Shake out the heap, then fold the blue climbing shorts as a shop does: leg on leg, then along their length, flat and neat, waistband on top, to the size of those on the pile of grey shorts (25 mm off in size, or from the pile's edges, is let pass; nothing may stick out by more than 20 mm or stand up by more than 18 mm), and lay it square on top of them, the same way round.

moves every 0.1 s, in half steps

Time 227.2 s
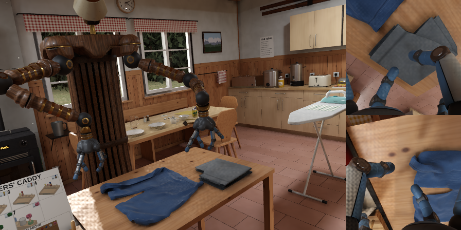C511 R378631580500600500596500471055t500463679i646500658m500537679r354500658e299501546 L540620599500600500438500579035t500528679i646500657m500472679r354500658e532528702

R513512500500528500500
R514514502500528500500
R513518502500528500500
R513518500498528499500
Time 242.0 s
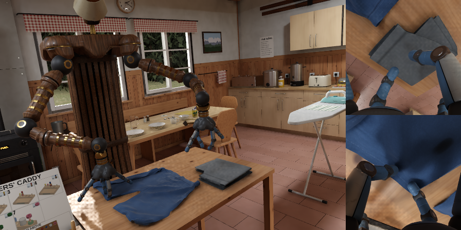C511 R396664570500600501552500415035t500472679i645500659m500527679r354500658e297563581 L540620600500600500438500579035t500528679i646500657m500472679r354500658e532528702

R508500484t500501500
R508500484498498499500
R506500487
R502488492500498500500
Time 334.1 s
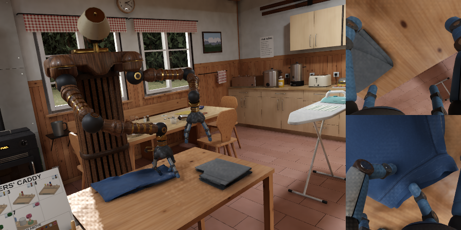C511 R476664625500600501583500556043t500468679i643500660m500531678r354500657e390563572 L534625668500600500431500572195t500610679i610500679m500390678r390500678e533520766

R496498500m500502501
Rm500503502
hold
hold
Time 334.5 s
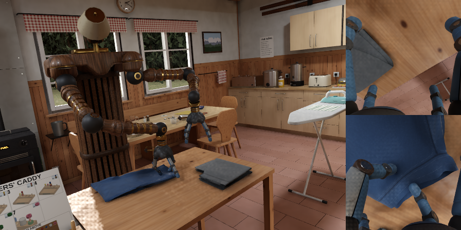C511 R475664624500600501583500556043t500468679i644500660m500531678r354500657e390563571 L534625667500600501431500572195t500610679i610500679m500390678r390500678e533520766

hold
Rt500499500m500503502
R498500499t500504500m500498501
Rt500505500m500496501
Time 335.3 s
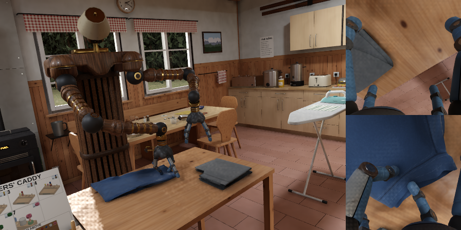C511 R476664624500600501583500556030t500476679i644500660m500525679r354500657e390563571 L534625667500600501431500572195t500610679i610500679m500390678r390500678e533520766

Rt500505500m500495500
Rt500505500m500495500
Rt500505500
Rt500506499m500495500
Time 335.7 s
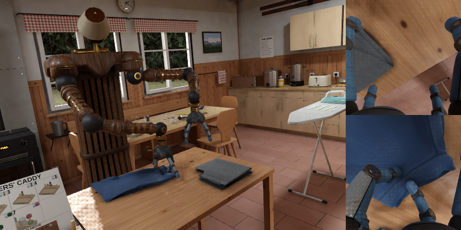C511 R475664625500600501583500556021t500480680i644500660m500521679r354500657e390563571 L534625667500600501431500572195t500610679i610500679m500390678r390500678e533520766

Rt500506499m500495500
Rt500506499m500498500
Rt500505500m500501500
Rt500505500
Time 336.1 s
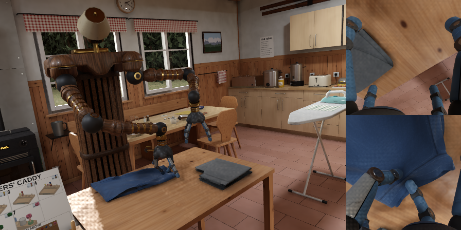C511 R475664625500600501583500556015t500485680i644500660m500520679r354500657e390563571 L534625667500600501431500572195t500610679i610500679m500390678r390500678e533520766

Rt500506500
R498500499t500507499
Rt500510494i501500499m500487494r502500501
Rt500521485i498500502m500469481r505500504
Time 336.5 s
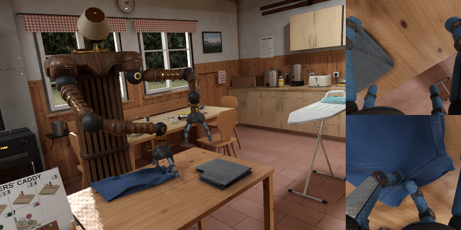C511 R475664624499600501583500556003t500493678i643500660m500516677r355500659e390563571 L534625667500600501431500572195t500610679i610500679m500390678r390500678e533520766

R497502501t500529476i494500505m500457467r507500506
Rt500527479i492500507m500462469r508500506
R497500501i491500507r508500506
Ri493500505r508500506
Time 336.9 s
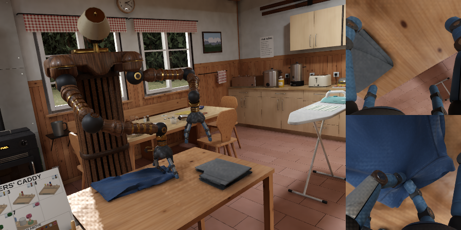C511 R475664624499600501583500556000t500494676i634500667m500513676r364500665e390563572 L534625667500600501431500572195t500610679i610500679m500390678r390500678e533520766

R498502499i495500504r508500505
Rr508500505
Ri497500502r508500505
Rr508500505
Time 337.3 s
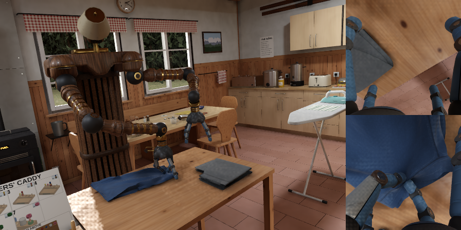C511 R475664624499600501583500556000t500494676i628500672m500513676r373500671e390564572 L534625667500600501431500572195t500610679i610500679m500390678r390500678e533520766

R497502501r509500505
Rr508500504
Rr506500503
Rr505500502
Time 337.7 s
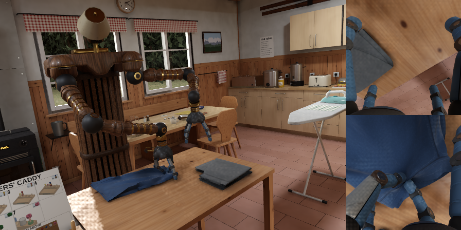C511 R475664624499600501583500556000t500494676i626500673m500513676r383500676e390564572 L534625667500600501431500572195t500610679i610500679m500390678r390500678e533520766

hold
hold
R497502501
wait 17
R497504501
hold
R497502501
hold
hold
R497494501
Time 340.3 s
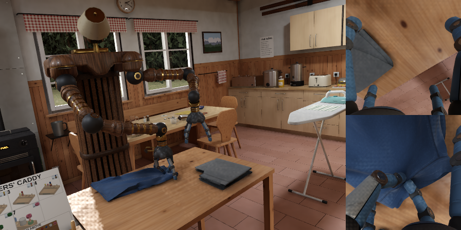C511 R475664624499600501583500556000t500494676i626500673m500513676r385500677e390564572 L534625667500600501431500572195t500610679i610500679m500390678r390500678e533520766

R496484498
R493472497
R491462496
R489460495
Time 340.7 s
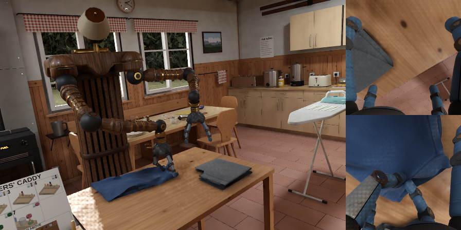C511 R474658623500600500583500556000t500494676i626500673m500513676r385500677e389562570 L534625667500600501431500572195t500610679i610500679m500390678r390500678e533520766

R488462497501500498500
R487462494e496478485
R488464492
R486464493
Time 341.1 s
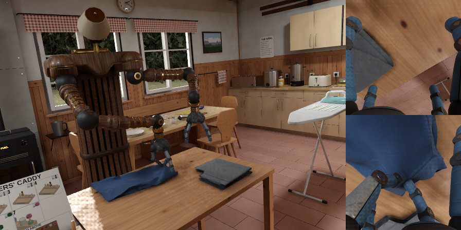C511 R472650622500600501583499556000t500494676i626500673m500513676r385500677e387557566 L534625667500600501431500572195t500610679i610500679m500390678r390500678e533520766

R482466491
R481466489
R479466488
R477466487
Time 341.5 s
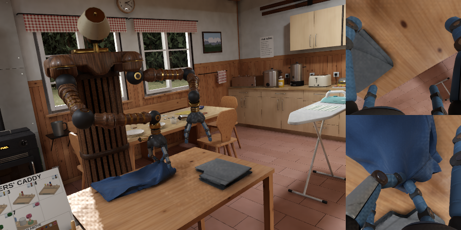C511 R468643619501600501583499556000t500494676i626500673m500513676r385500677e383554562 L534625667500600500431500572195t500610679i610500679m500390678r390500678e533520766

R477468487
R476470486
R476470486
R476470486e484480483
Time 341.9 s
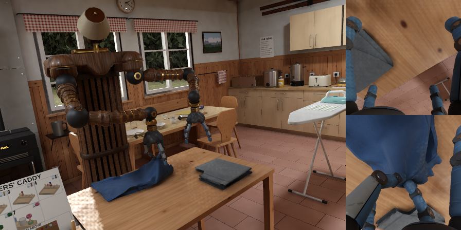C511 R463636616501600501583499556000t500494676i626500673m500513676r385500677e378551558 L534625667500600500431500572195t500610679i610500679m500390678r390500678e533520766

R476472486500502500500
R474472485501502498500
R473472483501500498500
R473472483501500498500
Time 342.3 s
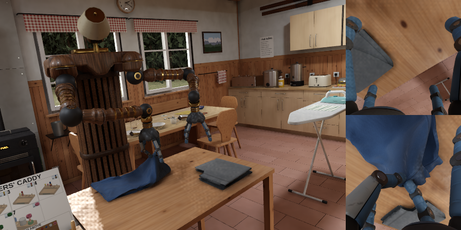C511 R458630613502600501583498555000t500494676i626500673m500514676r385500677e372548554 L534625667500600500431500572195t500610679i610500679m500390678r390500678e533520766

R472474484501500498500
R470476484501500498500
R471476482503500499500
R471478482503500499500e467486485
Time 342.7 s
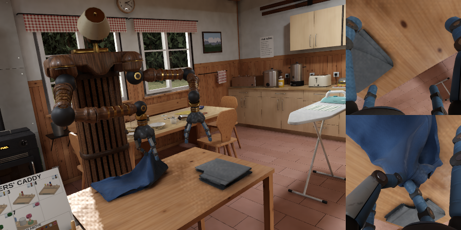C511 R452625609504600503583496555000t500494676i626500673m500514676r385500677e364546550 L534625667500600500431500572195t500610679i610500679m500390678r390500678e533520766

R469482481501500498500e465488486
R468484483502500496500e462490486
R468484483504500497500
R467486480504500497500
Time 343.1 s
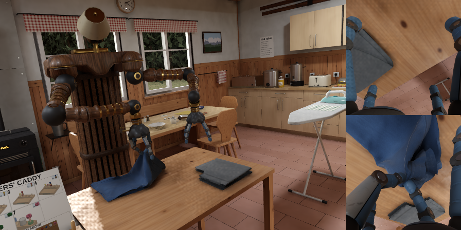C511 R446622605506600504583493555000t500494676i626500673m500514676r385500677e355544547 L534625667500600500431500572195t500610679i610500679m500390678r390500678e533520766

R467488480
R466488479502500496500
R466488479
R466490479502500496500
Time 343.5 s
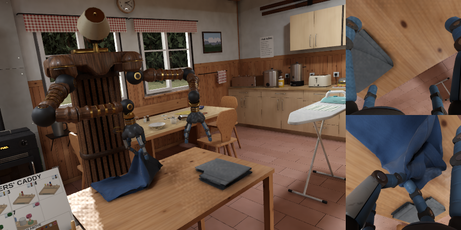C511 R439619600508600505583490555000t500494676i626500673m500514676r385500677e344543545 L534625667500600500431500572195t500610679i610500679m500390678r390500678e533520766

R466492479504500497500
R471496482
R479496488501500498500
R489498495
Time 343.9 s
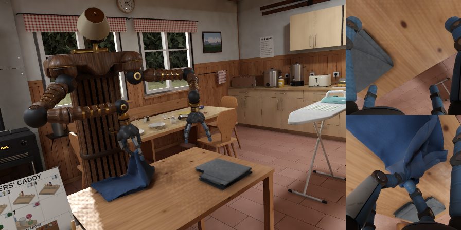C511 R434619597510599507583488555000t500494676i626500673m500514676r385500677e335543544 L534625667500600500431500572195t500610679i610500679m500390678r390500678e533520766

R494498499
R497498501
Re504492497
hold
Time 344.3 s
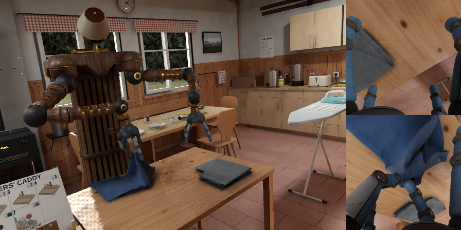C511 R434619597510599507583488555000t500494676i626500673m500514676r385500677e334542544 L534625667500600501431500572195t500610679i610500679m500390678r390500678e533520766

hold
hold
hold
hold
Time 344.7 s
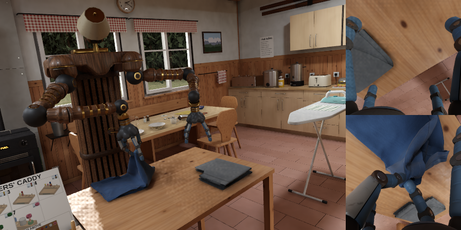C511 R434619597510599507583488555000t500494676i626500673m500514676r385500677e335542544 L534625667500600501431500572195t500610679i610500679m500390678r390500678e533520766

hold
hold
hold
hold
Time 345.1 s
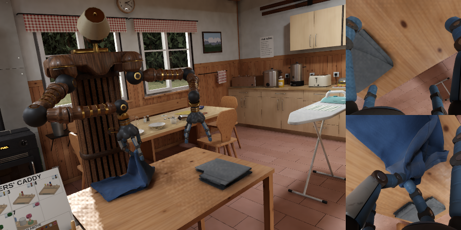C511 R434619597510599507583488555000t500494676i626500673m500514676r385500677e335542544 L534625667500600501431500572195t500610679i610500679m500390678r390500678e533520766

hold
hold
R504498506
R514500513
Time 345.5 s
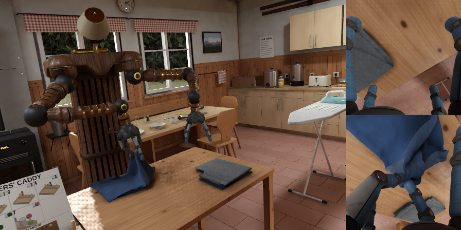C511 R435619597510599507583488555000t500494676i626500673m500514676r385500677e335542544 L534625667500600501431500572195t500610679i610500679m500390678r390500678e533520766

R522502519499500502500
R528502524496500503500
R532502526496500503500
R532504526496498503500
